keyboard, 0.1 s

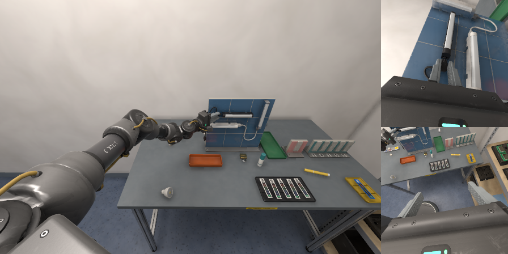R 465 166 -43, 12 73 67, 99 -11 -6, 110. L 149 464 725, 79 -1 61, 1 100 0, 17. Base. Head 26 37. Camera 744, 0 60 80, 100 0 0

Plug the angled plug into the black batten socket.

L> x17
